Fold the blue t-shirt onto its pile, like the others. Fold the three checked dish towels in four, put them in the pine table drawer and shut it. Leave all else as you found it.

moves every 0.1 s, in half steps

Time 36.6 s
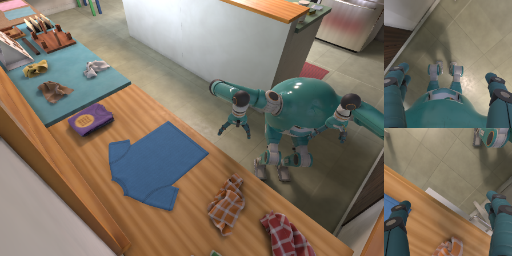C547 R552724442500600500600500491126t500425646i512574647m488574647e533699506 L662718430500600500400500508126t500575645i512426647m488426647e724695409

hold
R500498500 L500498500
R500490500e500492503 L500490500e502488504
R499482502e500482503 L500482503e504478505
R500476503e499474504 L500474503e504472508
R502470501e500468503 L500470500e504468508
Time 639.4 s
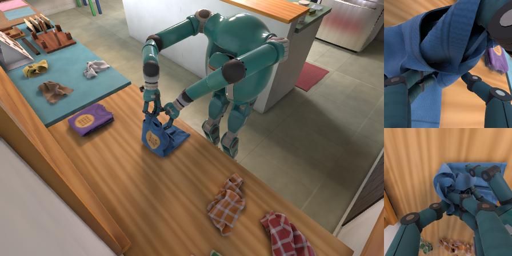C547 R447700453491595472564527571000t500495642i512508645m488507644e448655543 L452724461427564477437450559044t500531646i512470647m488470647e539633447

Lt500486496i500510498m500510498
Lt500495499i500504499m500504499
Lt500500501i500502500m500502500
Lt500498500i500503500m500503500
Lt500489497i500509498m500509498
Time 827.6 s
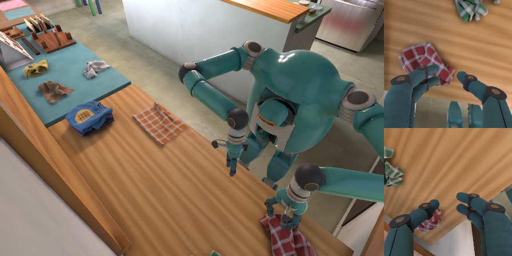C547 R535695374500598480512520597029t500476645i512523647m488523647e496638449 L571695325490599490420498560030t500524646i512477647m488477647e650639324

B502511500
B501508500
R499500501 B501506500
hold
hold
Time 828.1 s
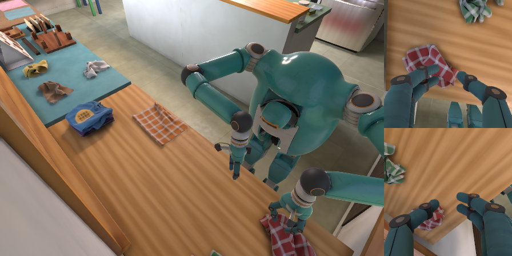C547 R537695371500598480512520597029t500476645i512523647m488523647e498638446 L573695322490599490420498560030t500524646i512477647m488477647e652639321

hold
E501500
E514498
E541495
E574491
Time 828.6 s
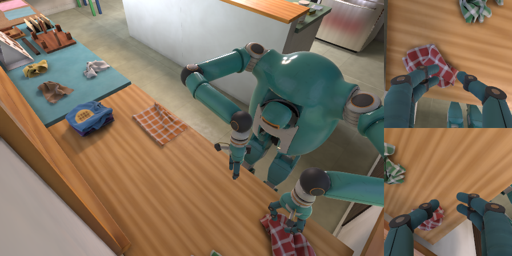C547 R537695371500598480512520597029t500476645i512523647m488523647e498638446 L573695322490599490420498560030t500524646i512477647m488477647e652639321

E600489
E608488
E596489
E567492
hold
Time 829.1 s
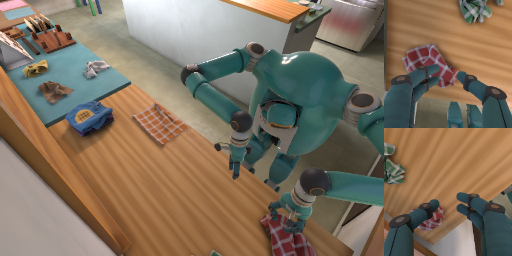C547 R537695371500598480512520597029t500476645i512523647m488523647e498638446 L573695322490599490420498560030t500524646i512477647m488477647e652639321

hold
hold
hold
hold
hold
R495510507503512493500t500499500i500501500m500501500 L488518529502512498500t500499500i500501500m500501500
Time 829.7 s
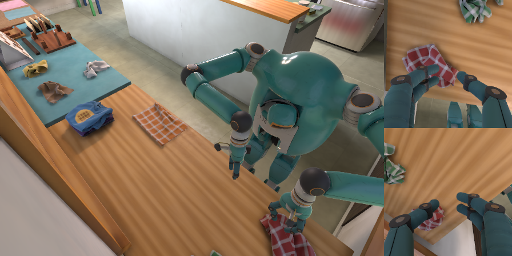C547 R537695371500598480513520597029t500476645i512523647m488523647e498638446 L573695323490599490421498561030t500524646i512477647m488477647e652639321

R492524512507524486500t500496500i500504500m500504500 L475540556503526493500
R488534513509530484500t500490500i500510500m500510500 L473552565502530491500t500498500i500502500m500502500
R490534510509530486500t500497500i500503500m500503500 L477548558503530493500
R495534507509528486500t500491500i500509500m500509500 L487548546503530493500t500495499i500504499m500504499
R499534504507528484500t500497500i500503500m500503500 L493548536503530493500t500499500i500501500m500501500
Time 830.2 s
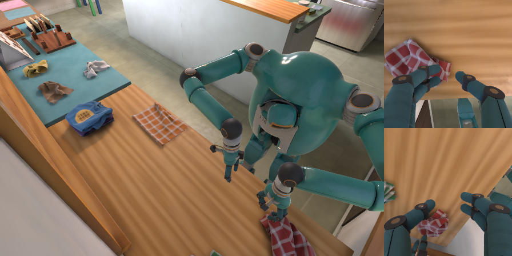C547 R535704374510599487541508591047t500467646i512531647m488531647e497644448 L567709338495600495441501581023t500520645i512480647m488480647e642646321

R498536502503526487500t500489500i500511500m500511500 L499548525503524495500
R496536503500524490500t500497500i500503500m500503500 L506548519504518497500t500501500
R498536500498522490500t500490500i500510500m500510500 L509546514504516497500
R500538500498522490500t500497500i500504500m500504500 L509546513503516495500
R500540500498522490500t500490500i500511500m500511500 L508546511503514495500
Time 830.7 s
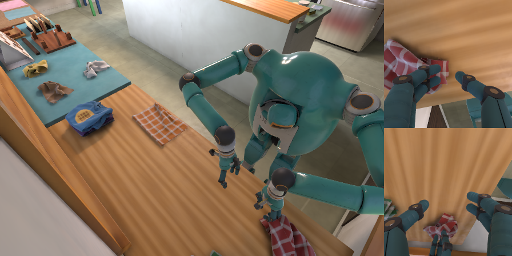C547 R535715375516597483560503580066t500458646i512541647m488541647e495652452 L569722342499600499456501590024t500521645i512480647m488480647e640653322

R500536500496522493500m500508499 L508542511504514497500
R500522500 L505526505
R500506500500504498500
L500500500
hold
hold
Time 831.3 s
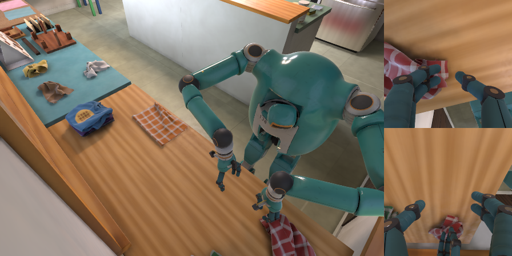C547 R535719375518597481567502574080t500451646i512548647m488548646e495656453 L570726343500600500460500592024t500521645i512480647m488480647e640656322

hold
R500502500
R500504500 L500502502
hold
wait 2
L500504500500516500500
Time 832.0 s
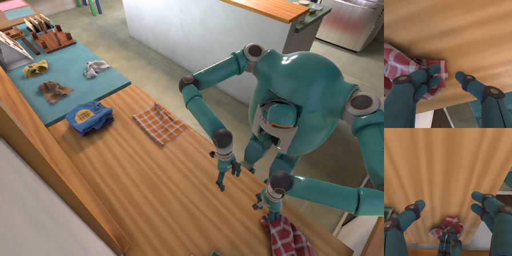C547 R535719375518597481567502574080t500451646i512548647m488548646e495656453 L570726344500600500460500592024t500521645i512480647m488480647e640656322

L500508502500532500500i500501500
L500510502498538500500
L500512502498538500500
L500512502500536500500
L500514502500536500500t500499500m500501500
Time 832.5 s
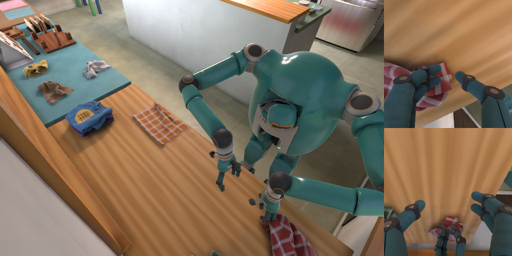C547 R535719375518597481567502574080t500451646i512548647m488548646e495656453 L570729344500600500492500600024t500521645i512481647m488480647e639657322

L500514502500538500500
L502514502500538500500
L502514502500536500500
L500516502500536500500
L500516500500536500500
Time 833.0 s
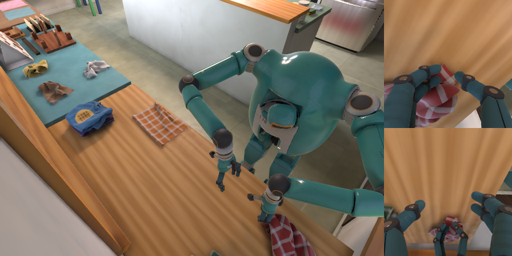C547 R535719375518597481567502574080t500451646i512548647m488548646e495656453 L570733345500600500527500596022t500520645i512481647m488481647e639658323

L502516500500534500500
L504518497500522500500
L507518494
L511518492
L512518489
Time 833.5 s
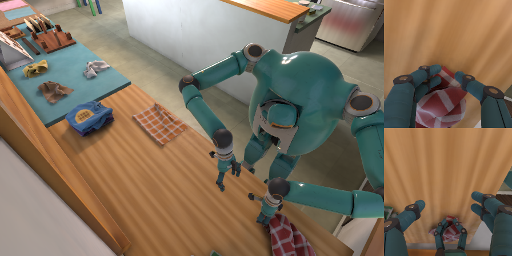C547 R535719375518597481567502574080t500451646i512548647m488548646e495656453 L571738344500600500542500591022t500520645i512481647m488481647e640659323

L514518487
L514514487
L511508492
hold
hold
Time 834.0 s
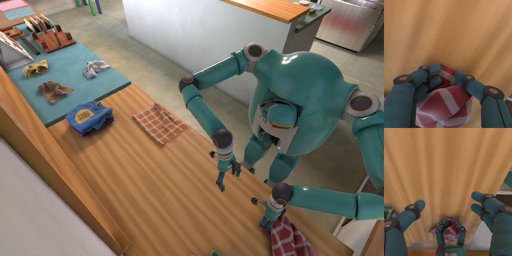C547 R535719375518597481567502574080t500451646i512548647m488548646e495656453 L574741341500600500542500591022t500520645i512481647m488481647e643660323

hold
L500502500
L500504500
L500506500
L500506500
L500508500
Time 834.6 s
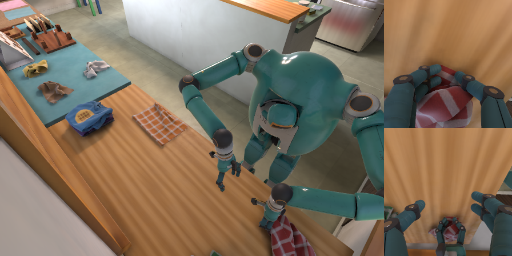C547 R535719375518597481567502574080t500451646i512548647m488548646e495656453 L574742341500600500542500591022t500520645i512481647m488481647e642661323

L500508500
L500508500
Lm500498501
L500506502500500500500t500497499i500503499m500501500
Lt500490497i500508498m500506499
Lt500485494i500512496m500510497
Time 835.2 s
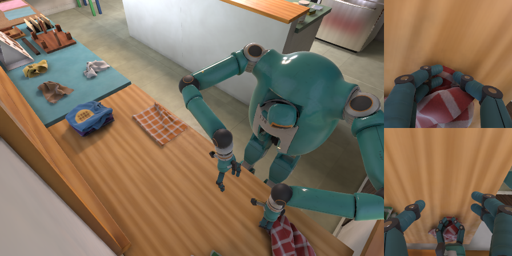C547 R535719375518597481567502574080t500451646i512548647m488548646e495656453 L574743341500600499542501591012t500514644i512485646m488485645e642661323

Lt500486495i500511496m500510497
R500498500 Lt500490496i500509497m500509498
L500504502t500498500i500503500m500503500
Lt500502502i500501501m500500502
L500504500t500503502i500500501m500497502
L500506500t500504502i500499501m500496502
Lt500504502i500498501m500496502
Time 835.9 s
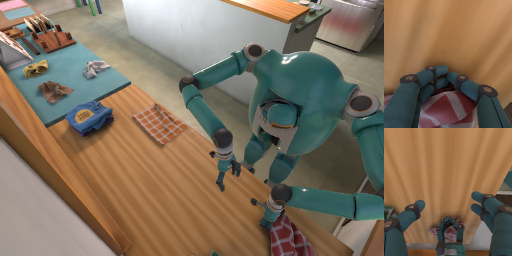C547 R535719375518597481567502574080t500451646i512548647m488548646e495656453 L574743341500600499542501591000t500509643i512492644m488493643e642662323

Lt500503502
Lt500504502i500496501m500494503
Lt500505502i500496501
Li500496502m500493504
Lt500502501i500500501m500495503
Lt500495499i500505499m500500501
Lt500488495i500510496m500505499
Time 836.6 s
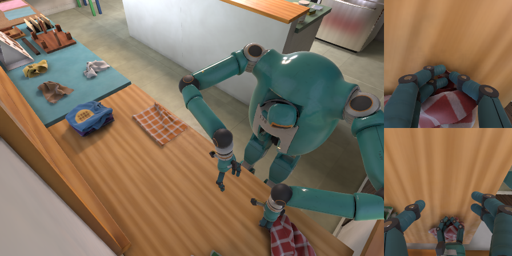C547 R535719375518597481567502574080t500451646i512548647m488548646e495656453 L574743341500600499542501591002t500510644i512489646m488493643e642661323

Lt500487494i500511495m500506498
L500504502t500488495i500511496m500507498
Lt500492496i500509497m500504499
L502504502t500487493i500514494m500508497
L502506502t500487493i500513494m500507497
Lt500489494i500512495m500505498
Lt500490495i500511496m500504499
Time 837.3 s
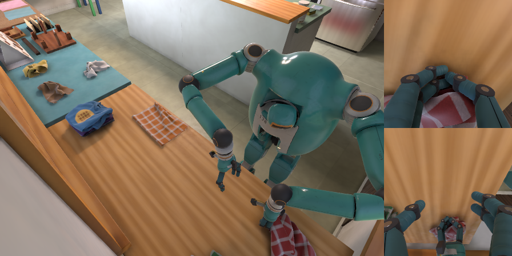C547 R535719375518597481567502574080t500451646i512548647m488548646e495656453 L574743341500600499542501591000t500504642i512492645m488498642e642662323

L500506500t500491496i500510496m500503499
L500508500t500492497i500509497m500503500
Lt500485491i500515493m500508496
L502506500t500480487i500520490m500513494
Lt500479487
Li500520490m500513494
L500506502
hold
Li500520490
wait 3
L498498502
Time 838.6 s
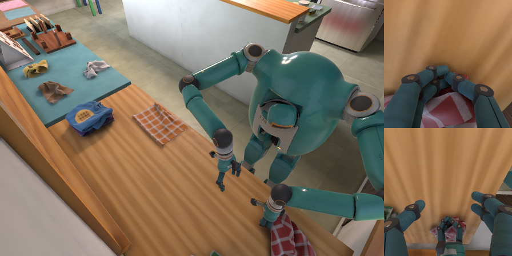C547 R535719375518597481567502574080t500451646i512548647m488548646e495656453 L574743341500600499542501591000t500502642i512493645m488499642e642662323

L495490505
L493482506i500520490m500513493
L493476506
L491476506t500481488i500520490m500514493
L489474506
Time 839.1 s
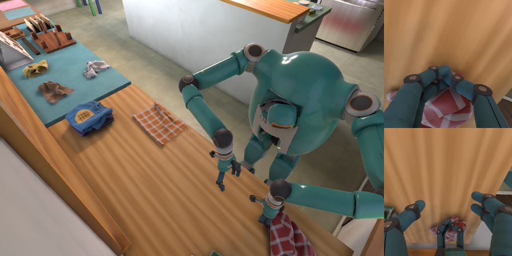C547 R535719375518597481567502574080t500451646i512548647m488548646e495656453 L572738343500600500542501591000t500500641i512497644m488499643e641660323

L489474506
L489474506
L489472506t500482488m500515492
L489470506
L489470508
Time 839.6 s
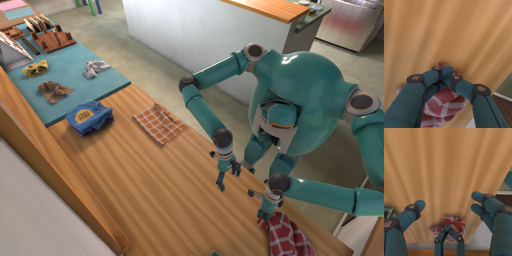C547 R535719375518597481567502574080t500451646i512548647m488548646e495656453 L569730344500600499542501591000t500498640i512502642m488499643e639656322

L491482506
L496494501
hold
L500500500t500484489i500512493
L500502502500504500500t500493495i500504498m500507497
L500504502500508500500t500508502i500491503m500494502
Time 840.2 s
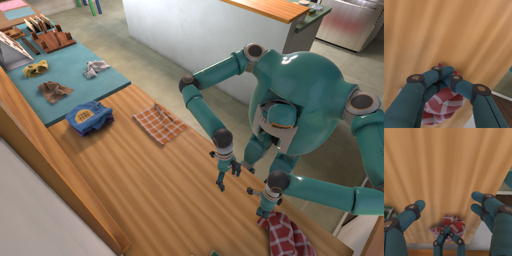C547 R535719375518597481567502574080t500451646i512548647m488548646e495656453 L568728345499600500543501590000t500499641i512502642m488499643e637655322

L502506502500510500500t500519504i500481505m500484504
R500500500 L503506504500510500500t500516504i500485504m500487503
L503508504500510500500t500521504i500480504m500484503
L501508504500508500500t500509501i500491501m500493501
L500508502500508500500t500510500i500489500m500490500
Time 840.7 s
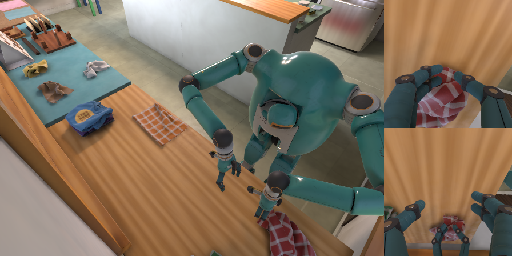C547 R535719375518597481567502574080t500451646i512548647m488548646e495656453 L569730346499600499551501586021t500520645i512481647m488481647e637656322

L502506502500508500500t500506501i500494500m500494500
L503506504500510500500t500508501i500492500m500491500
L503506504500508500500m500494500
hold
L500502500t500501500m500499500
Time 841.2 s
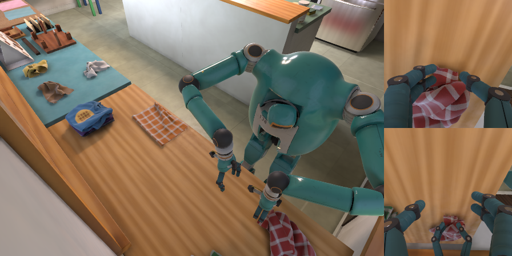C547 R535719375518597481567502574080t500451646i512548647m488548646e495656453 L569732346499600500557501582040t500529645i512472647m488472647e638657323

hold
hold
L504516497500510500500t500499500i500502500m500502500
L507530496502520498500t500493498i500506498m500506498
L513534491502524498500t500497499i500503499m500503499
L514528487500522500500t500488497i500510498m500510498
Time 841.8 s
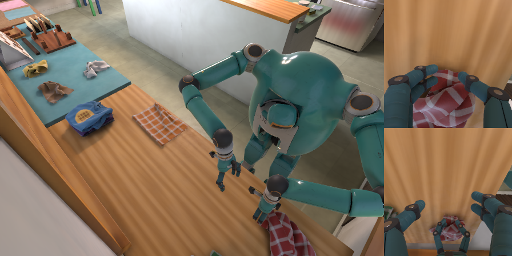C547 R535719375518597481567502574080t500451646i512548647m488548646e495656453 L571737345501600500566499575032t500525644i512476646m488475646e638659323

L519524482500514500500t500501501i500499501m500499501
L522520479t500493499i500506499m500505499
L515514485t500505502i500497501m500497501
hold
Li500496501
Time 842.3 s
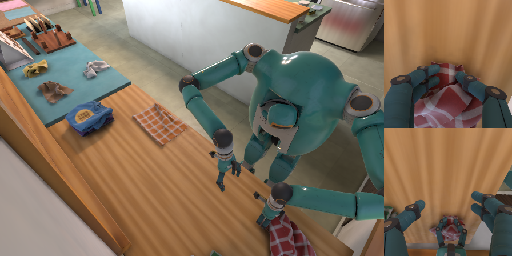C547 R535719375518597481567502574080t500451646i512548647m488548646e495656453 L575741342501600500571499571029t500523645i512478646m488477646e642660323

hold
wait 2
L500502500m500499500
L500506500
L500508500
L500506500
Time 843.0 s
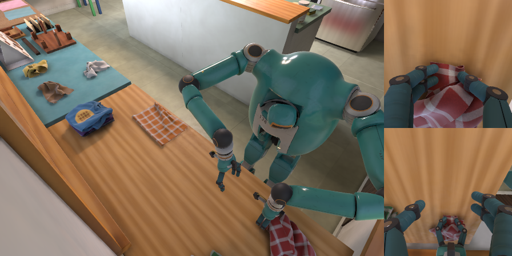C547 R535719375518597481567502574080t500451646i512548647m488548646e495656453 L574742342501600500570499571032t500525646i512476647m488476646e642660323

L500506500
L500508500
L500508502
L500510502
Lt500492498i500506499m500505500
L502508502t500484495i500512497m500510498
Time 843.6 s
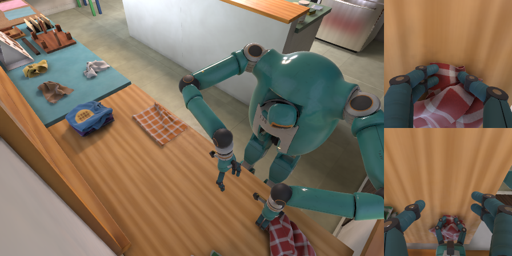C547 R535719375518597481567502574080t500451646i512548647m488548646e495656454 L574743341500600500570500571030t500524645i512477646m488477646e642661323

L502506502t500478491i500517494m500516495
Lt500482493i500515495m500515496
L500504502t500492498i500507498m500508498
L500504502t500501502i500501501m500502501
Lt500503503i500499502m500500502
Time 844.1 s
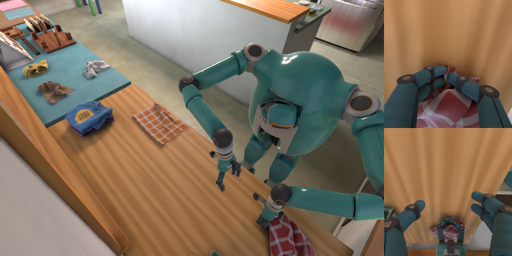C547 R535719375518597481567502574080t500451646i512548647m488548646e495656453 L574743342500600500570500571001t500508641i512489644m488489643e642661323

L500506502t500504503i500499502m500499502
Lt500504503i500498502m500498502
L502508502t500504502
Lt500505502i500497501m500496502
L502508502t500507502i500495501m500494502
L502506502t500509503i500493502m500493503
Lt500508503i500493502m500492503
Lt500508503i500493502m500492504
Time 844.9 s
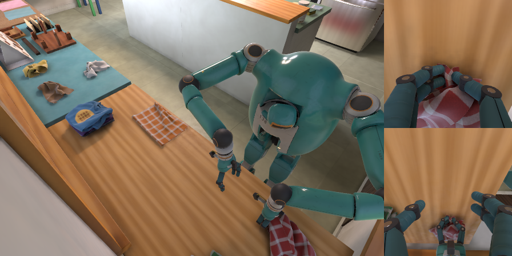C547 R535719375518597481567502574080t500451646i512548647m488548646e495656453 L574743342500600500570500571012t500515644i512485646m488487644e642661323

Lt500504502i500497501m500494503
Li500499501m500496503
L502506500t500499500i500502500m500499501
Lt500494498i500505498m500502499
Lt500489496i500509497m500506498
Lt500483493i500513495m500511496
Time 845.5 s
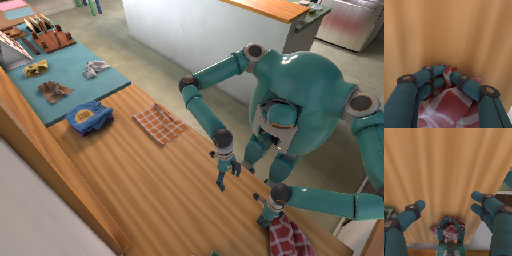C547 R535719375518597481567502574080t500451646i512548647m488548646e495656453 L574743341501600500570500571003t500510643i512489644m488490644e642661323

Lt500481490i500516493m500515494
L500504502t500480489i500516493m500517493
L500506502t500481489m500516493
Lt500482490i500514494m500515494
L502508502t500483491
Lt500484492i500513495m500514495
Lt500482490i500515493m500516494
Lt500480488i500517492m500517493
Lt500479487m500518492
L502506502
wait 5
L500508502
hold
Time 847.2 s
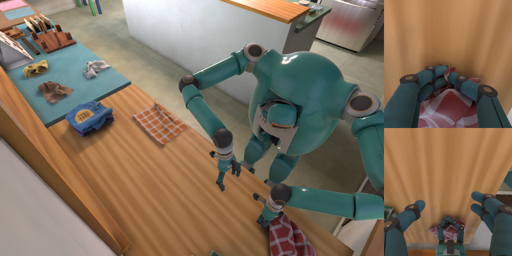C547 R535719375518597481567502574080t500451646i512548647m488548646e495656453 L574743341500600500570500571000t500508642i512491644m488491644e642661323

hold
L497492505
L491478508
L487468509
L487464509i500518491
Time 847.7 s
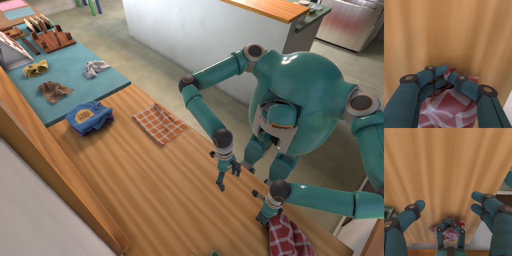C547 R535719375518597481567502574080t500451646i512548647m488548646e495656453 L572738343500600500570500571000t500508642i512491644m488492644e640659323

L489466508
L489468506
L487470507
L487470509
L487470509
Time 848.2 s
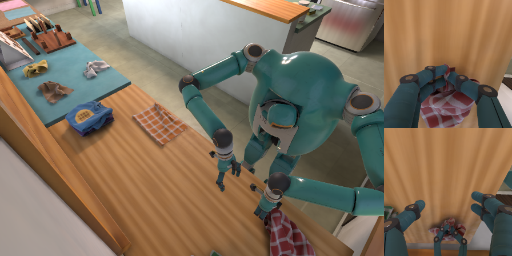C547 R535719375518597481567502574080t500451646i512548647m488548646e495656453 L569729345500600500570500571000t500508642i512491644m488492644e638655322

L489474506
L493486506
hold
L500500500
hold
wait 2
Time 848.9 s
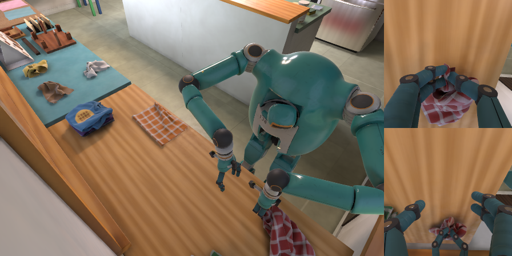C547 R535719375518597481567502574080t500451646i512548647m488548646e495656453 L568726346501600500570499571000t500508642i512491644m488492644e636654322

R483484516497502496500t500501500m500499500 L498464498498496502500
R468472533493502493500t500502500i500498500m500497500 L493430497497492505500
R463468540492502491500t500507500i500497500m500495500 L489414498495490505500
R465474540494502491500t500503500i500498499m500497500 L490420500496490503500
R466472534492504491500t500504500i500496500m500495500 L490420500496492503500
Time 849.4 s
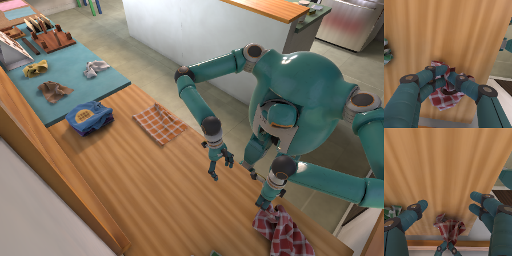C547 R527712383523594475568503573072t500456646i512545647m488544646e490654466 L566708345497600497565504576000t500508642i512491644m488491644e637645322

R470472531492504491500t500514498i500488499m500488499 L488422500497492505500
R472474530494504491500t500502500i500498500m500498500 L486424501497490505500
R471474528492502491500t500496500m500503500 L486424501497490505500
R471476528490502492500 L484426501495488505500
R473476528490502492500t500496500 L480428504495486507500
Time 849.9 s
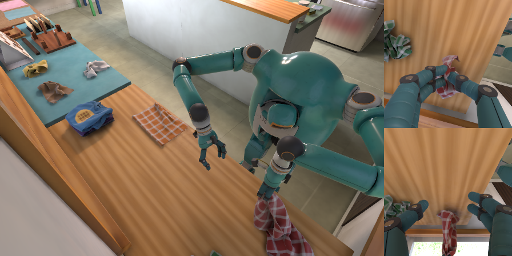C547 R519704391530589466571503570069t500457645i512542647m488542646e487652482 L562687346492599492557511582000t500507642i512492644m488491644e635635322

R473478526491502494500 L477430507496486509500
R472478524489502494500 L477432507496488509500e484460510
R472478522489502494500 L473432510496488509500
R473476520489504494500 L471432510494486509500
R475480517491504494500 L471434510493486507500t500478487
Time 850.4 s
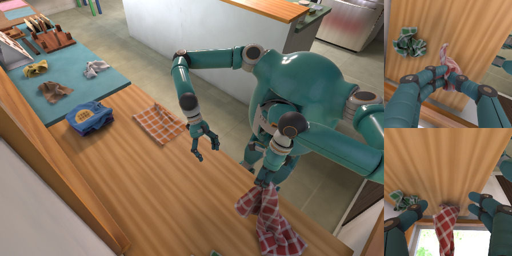C547 R512698397533584457573506568070t500456645i512543647m488543646e487650495 L554668348484598486545520587000t500507642i512492644m488491644e630626325

R479480515489502494500 L473434510496486509500
R484480510489502494500 L475434509496486509500m500518491
R489480504489502494500 L475432509494486509500
R492480500489502496500 L477432509494486511500
R494484499491502498500 L477434507496484511500
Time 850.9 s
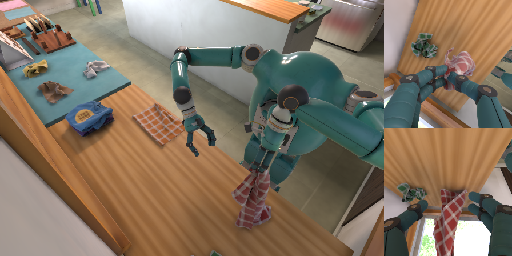C547 R509693398536577448575510566070t500456645i512543647m488543646e488649503 L548650350478595479530527591000t500507642i512492644m488491644e624616329

R497482496491502498500 L478432504497484513500
R497482496491502498500 L481432506497484513500
R495484497489500498500 L483432506497484513500e492456522
R495484497489500498500 L481432506497484513500e497444527
R496486499491502498500 L481432506497484513500e497448527
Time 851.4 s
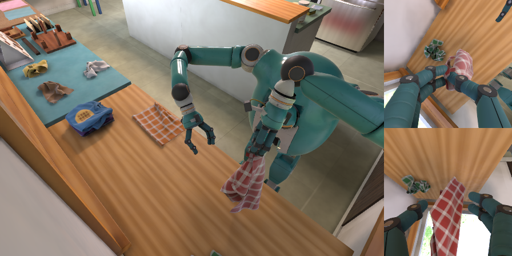C547 R508688397537572441575514564070t500456645i512543647m488543646e488649506 L542631351470591472513532594000t500507642i512492644m488491645e621605335

R496486499491502498500 L485436505496486511500
R498492498 L490460502497492507500
L496486501499496504500
R500500498498500500500
hold
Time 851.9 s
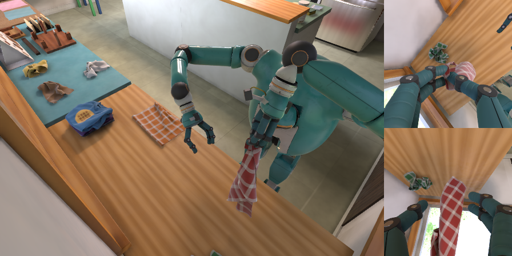C547 R507686397537569438576516563070t500456645i512543647m488543646e488650507 L540624352468590469505534594000t500507642i512492644m488491645e620600338

hold
hold
hold
L500502498
L498502498
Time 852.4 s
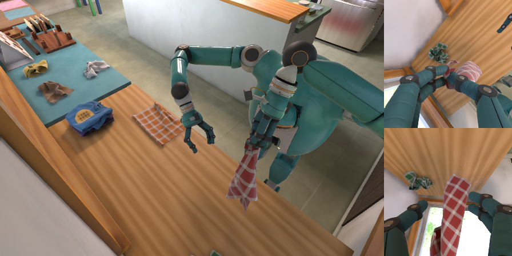C547 R507686397537569438576516563070t500456645i512543647m488543646e489650508 L540624352468590469505534594000t500507642i512492644m488491645e620600338

hold
hold
hold
hold
hold
